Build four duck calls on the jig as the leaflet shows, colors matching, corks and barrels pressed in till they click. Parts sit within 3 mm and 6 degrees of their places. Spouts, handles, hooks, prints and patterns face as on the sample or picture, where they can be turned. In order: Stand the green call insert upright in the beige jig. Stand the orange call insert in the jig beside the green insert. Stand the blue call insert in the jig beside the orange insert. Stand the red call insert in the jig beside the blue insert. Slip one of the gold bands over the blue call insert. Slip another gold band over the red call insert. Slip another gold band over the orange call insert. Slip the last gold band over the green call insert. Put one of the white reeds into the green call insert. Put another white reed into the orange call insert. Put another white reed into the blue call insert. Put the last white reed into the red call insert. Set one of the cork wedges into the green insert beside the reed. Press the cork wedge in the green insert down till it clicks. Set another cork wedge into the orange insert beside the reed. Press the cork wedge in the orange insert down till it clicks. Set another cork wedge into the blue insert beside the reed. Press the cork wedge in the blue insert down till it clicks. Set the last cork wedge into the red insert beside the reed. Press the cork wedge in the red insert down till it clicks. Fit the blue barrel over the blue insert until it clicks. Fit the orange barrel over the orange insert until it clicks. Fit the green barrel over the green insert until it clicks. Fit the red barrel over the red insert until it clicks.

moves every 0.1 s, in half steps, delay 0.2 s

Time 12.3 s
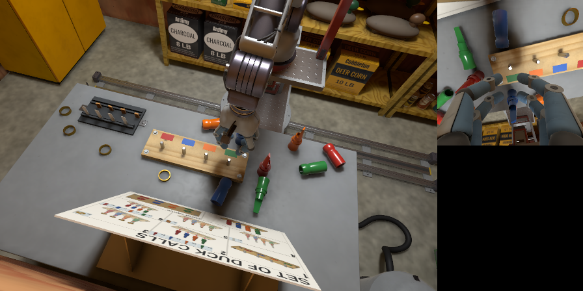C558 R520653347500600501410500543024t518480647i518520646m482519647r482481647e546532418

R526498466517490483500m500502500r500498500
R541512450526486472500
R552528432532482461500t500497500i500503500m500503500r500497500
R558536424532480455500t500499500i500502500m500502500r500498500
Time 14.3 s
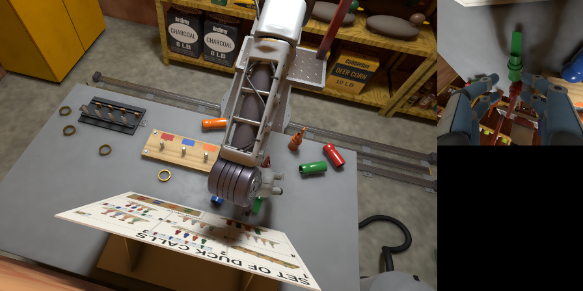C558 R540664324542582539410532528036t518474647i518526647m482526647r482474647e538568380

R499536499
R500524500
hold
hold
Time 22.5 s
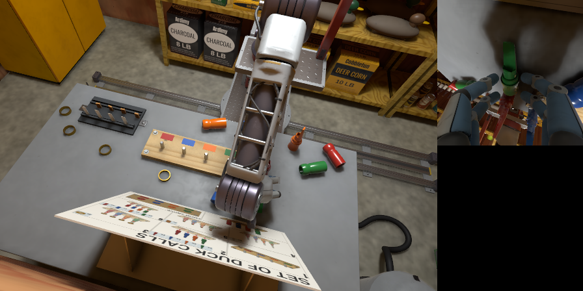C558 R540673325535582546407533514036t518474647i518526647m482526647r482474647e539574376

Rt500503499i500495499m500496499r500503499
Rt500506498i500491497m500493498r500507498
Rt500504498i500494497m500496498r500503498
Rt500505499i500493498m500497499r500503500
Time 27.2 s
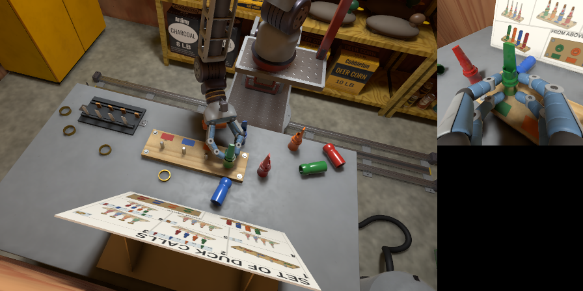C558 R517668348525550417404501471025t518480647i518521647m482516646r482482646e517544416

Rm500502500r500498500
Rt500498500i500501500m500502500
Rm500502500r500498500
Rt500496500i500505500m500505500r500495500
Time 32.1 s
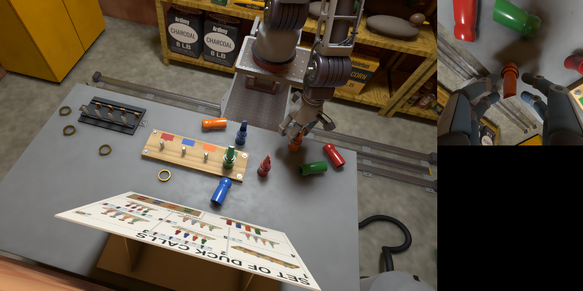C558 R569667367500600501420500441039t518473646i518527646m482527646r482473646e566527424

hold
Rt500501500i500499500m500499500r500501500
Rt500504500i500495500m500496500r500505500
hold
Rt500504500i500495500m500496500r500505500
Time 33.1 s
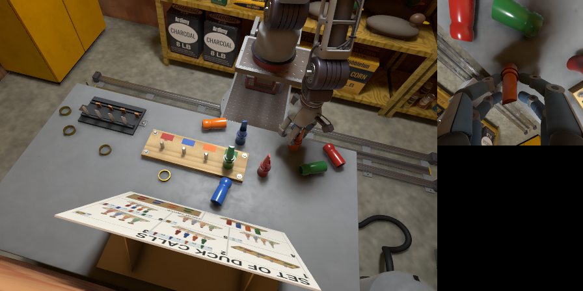C558 R569668367500600500420500441028t518478646i518522647m482522646r482479646e566528423

Rm500495499
Rt500506498i500491497m500497499r500503499
hold
Ri500491498
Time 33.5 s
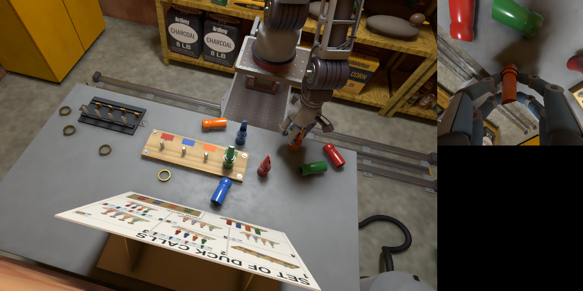C558 R569668367500600500420500441025t518479646i518520646m482515644r482487644e566528423

R500498500
R500484500
R497464500
R490430498500504500500
R479404495500512500500
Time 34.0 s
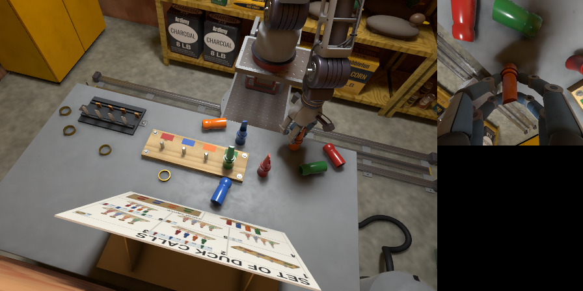C558 R569666367500600501420500441025t518479646i518520647m482514644r482488644e566528424

R459392491500522500500
R439398485500532500500
R415414480500544500500
R397434474500554500500
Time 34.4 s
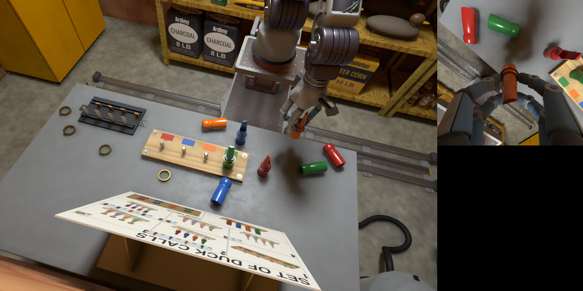C558 R563646366500600500413500450025t518479646i518520647m482514644r482488644e564523437

R386460471501560501500
R381478469501564501500
R377494468501566501500
R376506469500566500500
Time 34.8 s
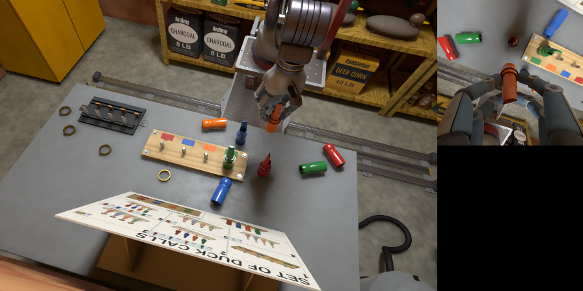C558 R541634360500600500401500488025t518479646i518520647m482514644r482488644e559522441

R381528469499562501500
R391546471500558503500
R414570475500546503500
R439586482500532503500
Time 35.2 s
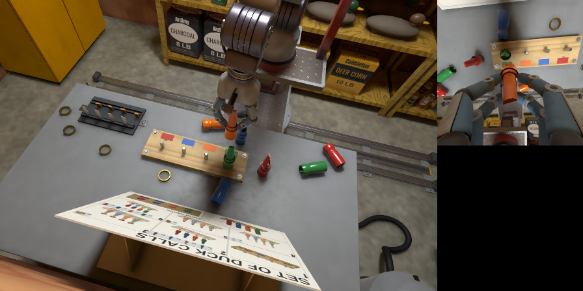C558 R515637354501600500406501535025t518479646i518520647m482514644r482488644e549526431

R468574491499516501500
R489550497500506500500
R500524500
hold
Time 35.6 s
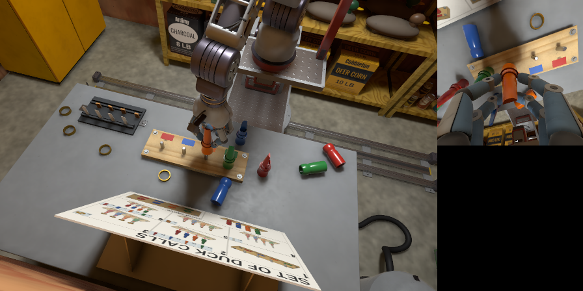C558 R504652351500600500415500553025t518479646i518520647m482514644r482488644e540532420

R501500501499500501500
hold
hold
hold
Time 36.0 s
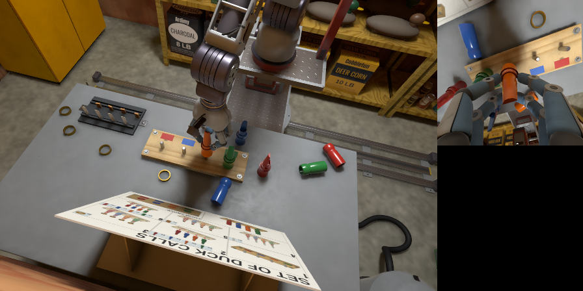C558 R504654351500600500415500553025t518479646i518520647m482514644r482488644e539533418

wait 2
R500510500500500503500
R500522500
R501534499500500503500
R499538499
R499534499
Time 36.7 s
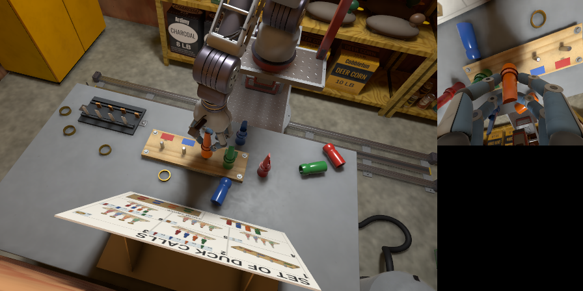C558 R504656351499600500415499553025t518479646i518520647m482514644r482488644e539534417

R500524500t500504499i500493498
R500512500t500501500i500498499
Rt500499500i500501500
Rm500501500r500499500
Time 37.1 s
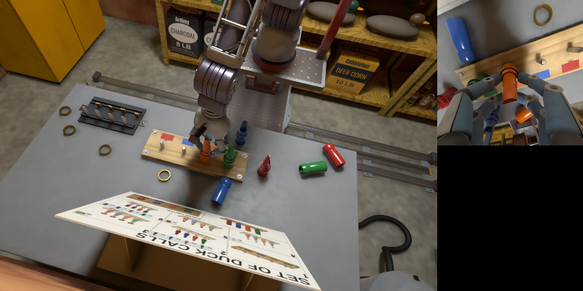C558 R504663351498600500415498553025t518479646i518520647m482514644r482488644e537536414

Rt500499500i500501500m500502500r500498500
Rt500499500i500501500
Rt500497500i500503500m500504500r500496500
Rt500495500i500506500m500508501r500490501
Rm500509502r500489502
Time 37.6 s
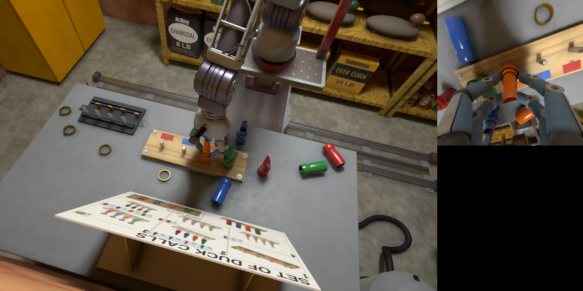C558 R504664351498600500415498553029t518477647i518522647m482515644r482487644e537536414

Rt500498500m500508502r500490502
Rm500506502
hold
Rr500498501
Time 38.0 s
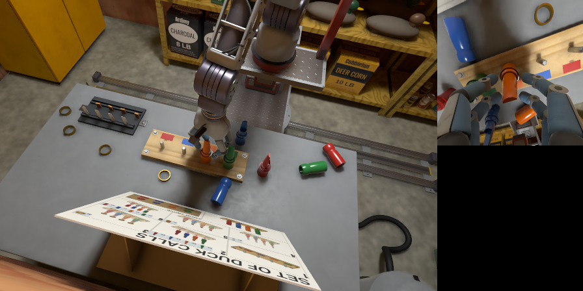C558 R504664351498600500415498553039t518472647i518527647m482525646r482475646e537536414

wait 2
R501484501
R503462503
R516434512
R534422523
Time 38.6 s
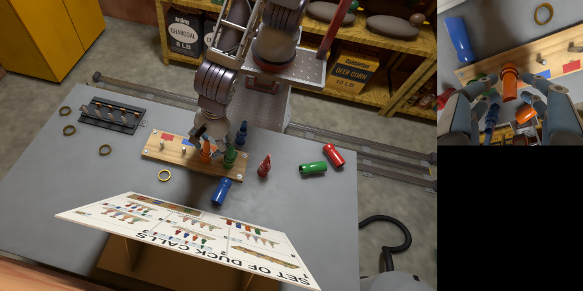C558 R504663351498600500415498553039t518472647i518528647m482527647r482473647e537536414

R563434546
R584462561500500497500
R595488571
R591506566
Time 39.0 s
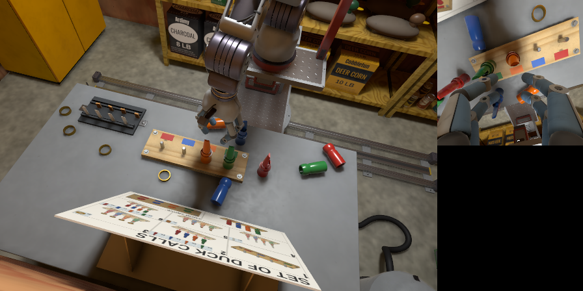C558 R511649356498600500416498553039t518472647i518528647m482527647r482473647e545529426

R568516549500500497500
R539516529
R516512512
hold
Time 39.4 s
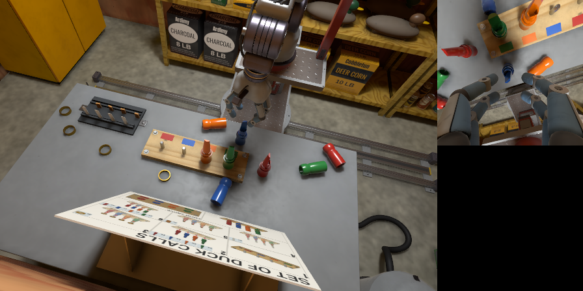C558 R529648369499600500415499553039t518472647i518528647m482527647r482473647e554523438

hold
hold
hold
hold
hold
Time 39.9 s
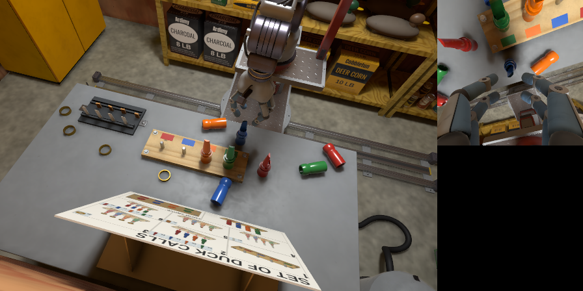C558 R532650371500600500415500553039t518472647i518528647m482527647r482473647e554523438

R500510500
R500524500
R500546500
R500560500
R499564499
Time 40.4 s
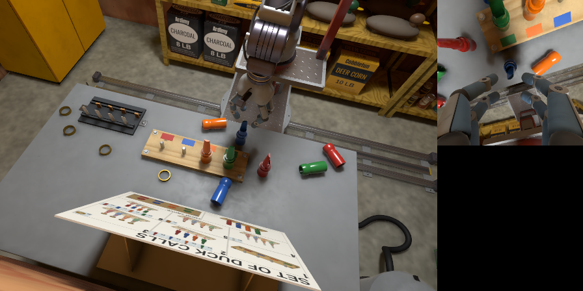C558 R531653371500600500415500553039t518472647i518528647m482527647r482473647e554523437

R499556499
R500544500
R501526501
R500512500
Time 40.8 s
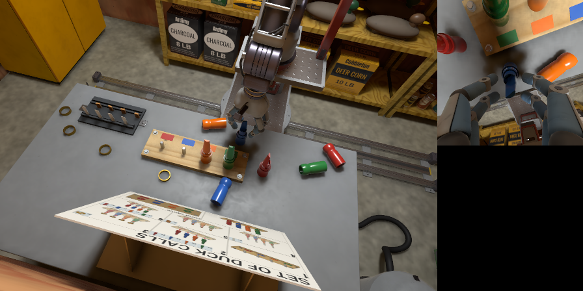C558 R531666371500600500415500553039t518472647i518528647m482527647r482473647e550527427

hold
hold
Rt500502500i500497500m500498500r500502500
Rt500505500i500494500m500495500r500505500
Rm500495500r500505500
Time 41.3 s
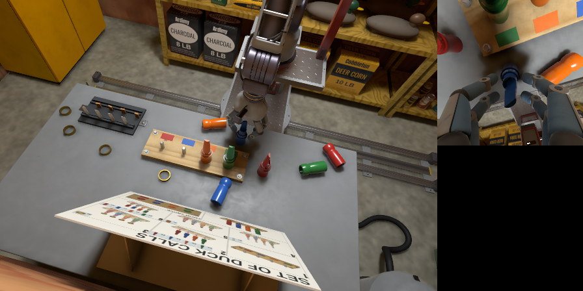C558 R531668371500600500415500553039t518472647i518528647m482527647r482473647e549528424

Rt500505500i500495500m500495500r500505500
Rt500502500i500496499m500497499r500504499
Rt500506498i500491497m500492497r500508497
Ri500490497m500492498r500508498
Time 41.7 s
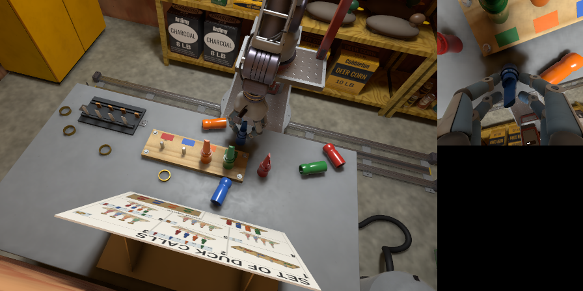C558 R531668371500600500415500553028t518478647i518522647m482522647r482478647e549528424

Rt500506498
hold
hold
hold
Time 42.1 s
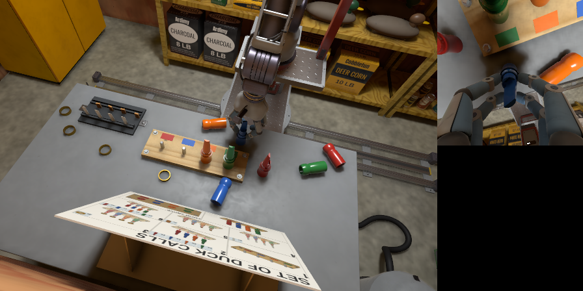C558 R531668371500600500415500553025t518479646i518520646m482514644r482486645e549528424

R500484500
R499464499500498500500
R495434497500490500500
R488410495500480500500
R474396491501460501500
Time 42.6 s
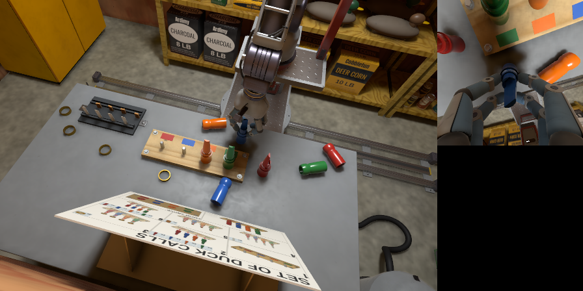C558 R531665371500600500415500553025t518479646i518520646m482513644r482487645e550527427

R458400483501438501500
R450420477501424499500
R447440477501418499500
R446462476501416501500
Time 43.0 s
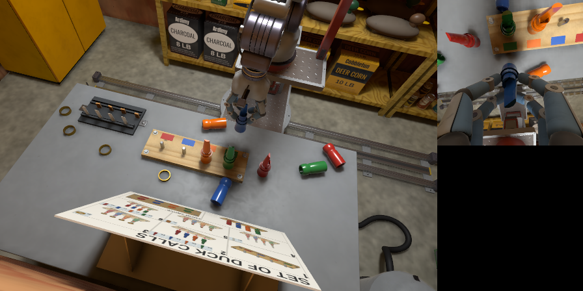C558 R526645369499600500404499527025t518479646i518520646m482513644r482487645e553523439

R446472476500416503500
R446482476500414500500
R445486477500414500500
R445494474501414501500
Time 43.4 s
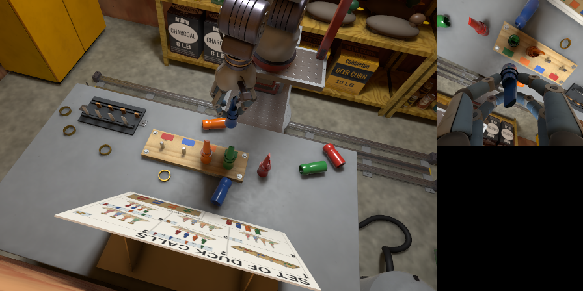C558 R515635364500600500405500468025t518479646i518520646m482513644r482487645e550524438

R446498476501414501500
R446502476500416500500
R446504476500416500500
R446510476499414501500
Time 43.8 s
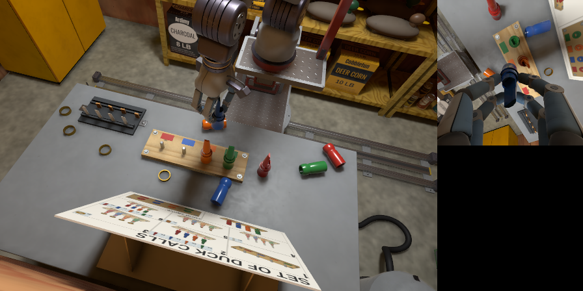C558 R503633359500600501443501418025t518479646i518520646m482513644r482487645e545526432

R446518476499414501500
R446530476500416500500
R448546474501418501500
R456564480500430503500
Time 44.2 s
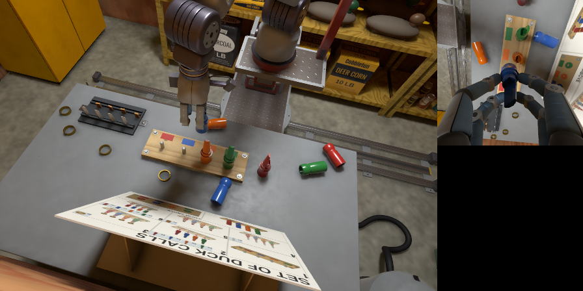C558 R491635354500600500501500400025t518479646i518520646m482513644r482487645e538530426

R468574485499448501500
R482564492500470500500
R493544495500488500500
R499522499
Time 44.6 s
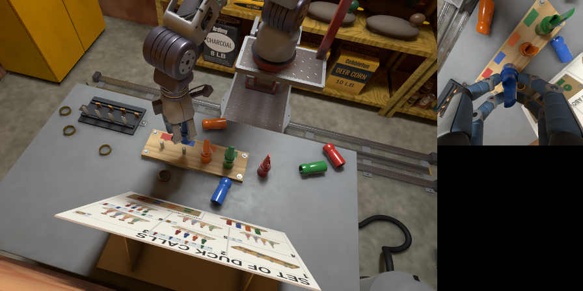C558 R482648349500600500549500413025t518479646i518520646m482513644r482487645e529537417

R500508500
hold
hold
hold
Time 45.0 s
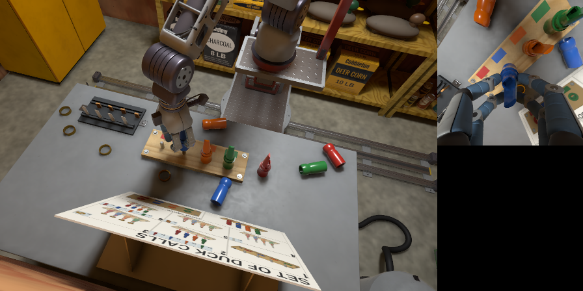C558 R481654349500600500554500416025t518479646i518520646m482513644r482487645e527540414

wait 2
R500510500500496500500
R499524501499494499500
R497538500
R499542499
R501536499
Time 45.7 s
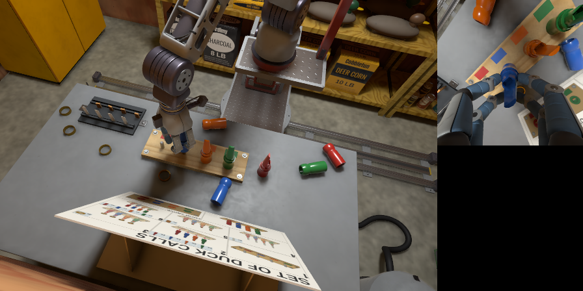C558 R481657349500600500556499417025t518479646i518520646m482513644r482487645e527540414

R500522500t500505499i500494499
R500512500t500502500i500498500
Rt500499500i500500499
Ri500500499m500501500r500499500
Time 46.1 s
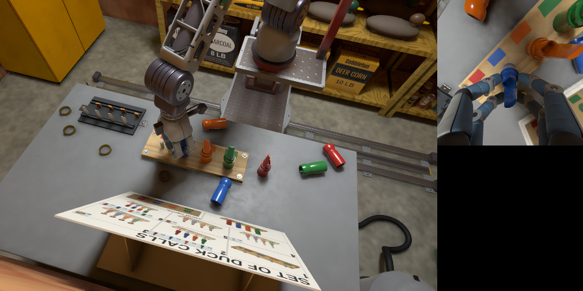C558 R481664349501600500556499417026t518479646i518521647m482513644r482487645e525543411

Rt500499500i500501500m500502500r500498500
Rt500499500i500501500
Rt500497500i500503500m500504500r500496500
Rt500493500i500505500m500509501r500491501
Rt500495500i500505500m500510501r500490501
Rt500498500m500509501r500491501
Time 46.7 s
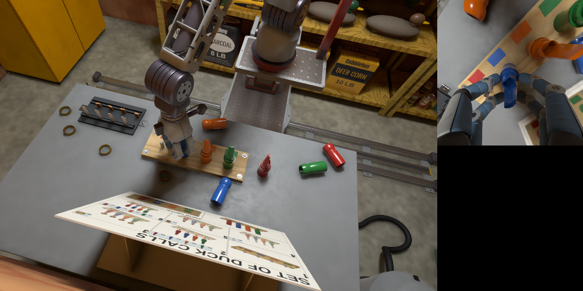C558 R481664349500600500556499417032t518476646i518523646m482516644r482483645e525543411

Rm500506501r500495501
Rt500501500m500503501r500497501
hold
hold
R500484500
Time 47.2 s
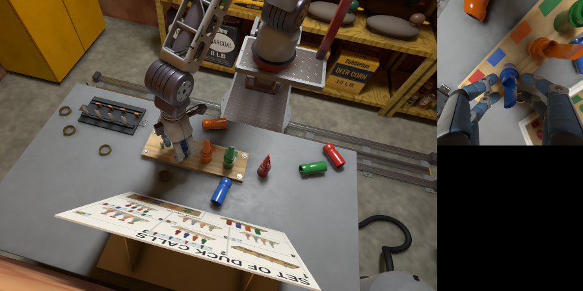C558 R481664349500600500556499417039t518472647i518527646m482527646r482473646e525543411

R500464500
R506434500500504500500
R516414499500508500500
R539408495500518500500
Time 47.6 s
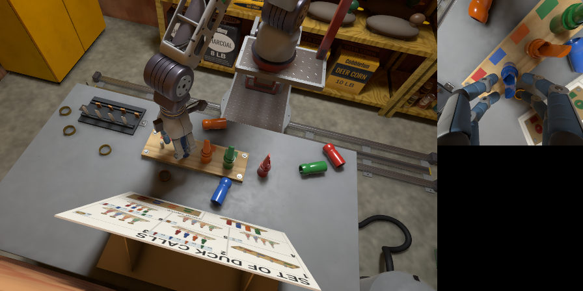C558 R481659349500600500556499417039t518472647i518527646m482527646r482473646e526542412

R563424492501530499500
R590458490501544499500
R608490489500556500500
R618512485500560500500
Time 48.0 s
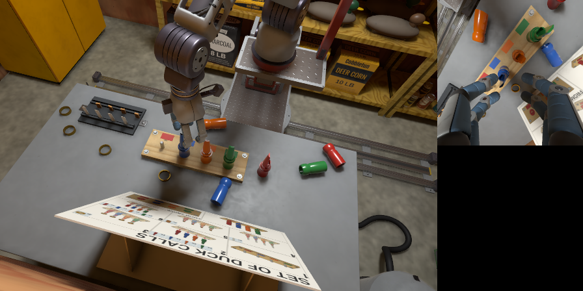C558 R491642348500600500541500409039t518472647i518527646m482527646r482473646e534535419

R621516486500562500500
R621518486500562497500
R620518487499560499500
R608520486500556500500
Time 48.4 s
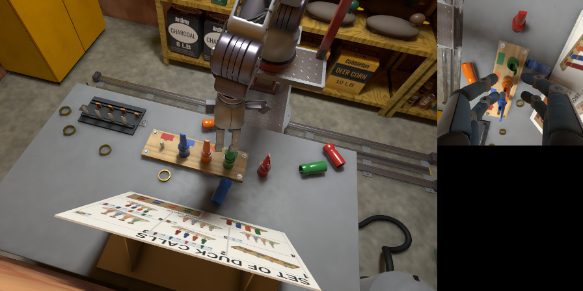C558 R516644345499600500498500400039t518472647i518527646m482527646r482473646e545531420

R593520490500548500500
R564520494500534497500
R537518496499520499500
R516512497
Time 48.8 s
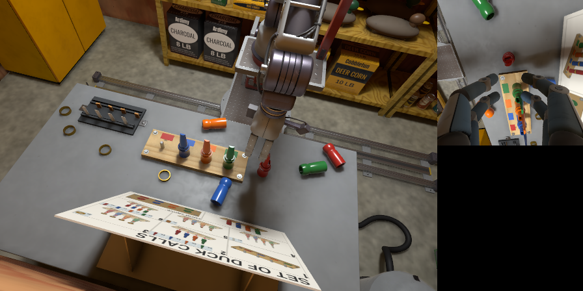C558 R539648342499600500459500409039t518472647i518527646m482527646r482473646e554530418

hold
hold
hold
hold
hold
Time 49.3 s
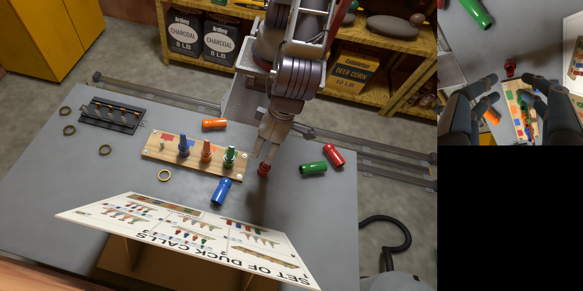C558 R541650342499600500456499410039t518472647i518527646m482527646r482473646e555531418

hold
R500510500
R499524499
R499546499
R499560501
R500564500
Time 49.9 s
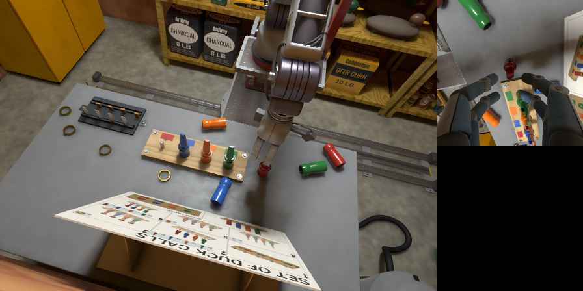C558 R541652342499600500456499410039t518472647i518527646m482527646r482473646e555531416

R500558500
R500542500
R499526499
R500512500
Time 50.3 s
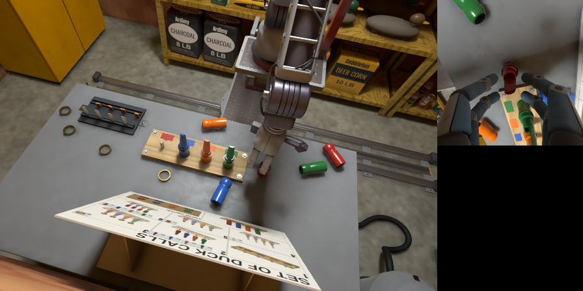C558 R541665342499600500456500410039t518472647i518527646m482527646r482473646e553536409

hold
R500498500
Rt500502500i500499500m500499500r500501500
Rt500505500i500495500m500496500r500505500
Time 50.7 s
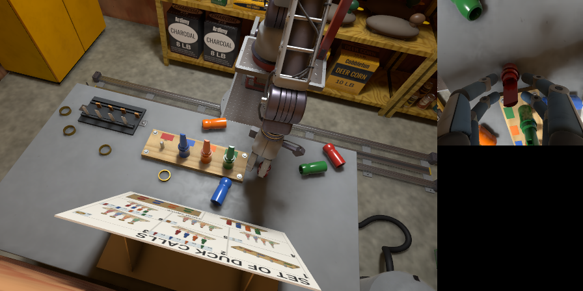C558 R541668342499600500456500410039t518472647i518527646m482527646r482473646e553537407

hold
Rt500505500i500495500m500496500r500505500
Rt500504500i500496500m500496500r500504500
Rt500503499i500496499m500496499r500504499
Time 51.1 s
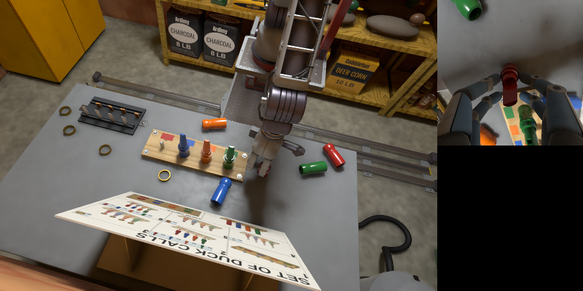C558 R541668342499600500456500410030t518477646i518523646m482524646r482477646e553537407

Rt500505498i500491498m500492498r500508498
hold
Rt500506499m500494499
Rr500503499
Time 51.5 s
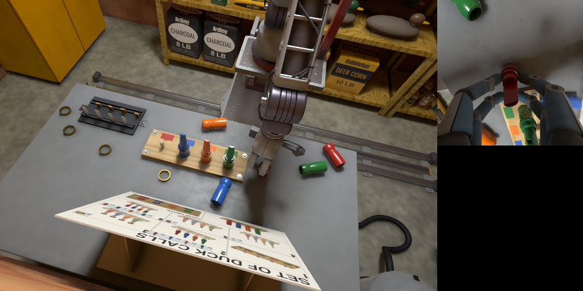C558 R541668342499600500456499410026t518479646i518521646m482518645r482483645e553537407

Ri500492498
Rr500501500
Rt500504499i500494498m500502501r500498501
R500498500t500502499i500496499m500504501r500496501
R500484500i500497499m500505501r500496501
R499462499t500502499m500504501r500496501
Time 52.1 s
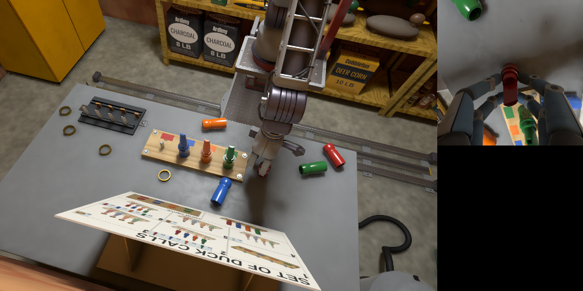C558 R541668342499600500456500410025t518480647i518521647m482514645r482487644e553537407

R493426498500498500500t500503499m500502500r500499500
R483398499501492499500t500506498i500492498m500497499r500503499
R466386498501484499500i500491497m500495498r500505498
R447390494500474500500t500506498r500505499
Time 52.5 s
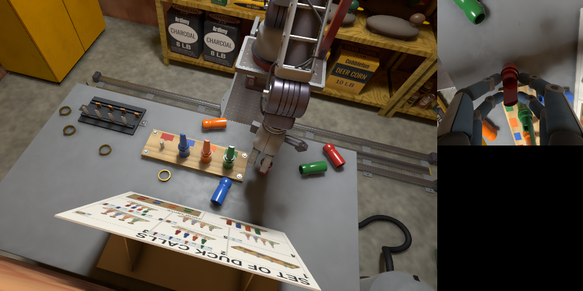C558 R540660341499600500457499410026t518479647i518521647m482518646r482483645e554534412

R418412490500462500500i500491497
R393440485500450500500t500506498
R378470486501442501500
R372486491501438501500
